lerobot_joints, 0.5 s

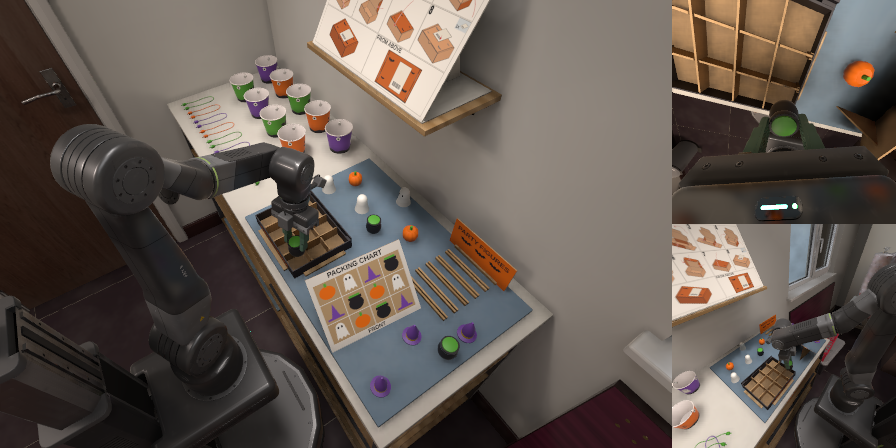R joints -28 15 103 1 72 6, 373 99 127, -15 -6 -99, 37 -93 0, 41. Torso joints 373. Base. Camera 184 -447 883, 31 55 -78, 84 -54 -4
{"j1.pos": -28.2, "j2.pos": 15.3, "j3.pos": 102.6, "j4.pos": 1.0, "j5.pos": 71.7, "j6.pos": 6.1, "grip.pos": 37, "t1.pos": 372.7, "forward.pos": 0.0, "left.pos": 0.0, "turn_left.pos": 0.0}

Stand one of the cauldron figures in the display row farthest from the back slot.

{"j1.pos": -33.9, "j2.pos": 18.2, "j3.pos": 100.0, "j4.pos": 5.7, "j5.pos": 70.1, "j6.pos": 29.3, "grip.pos": 33, "t1.pos": 372.7, "forward.pos": 0.0, "left.pos": 0.0, "turn_left.pos": 0.0}
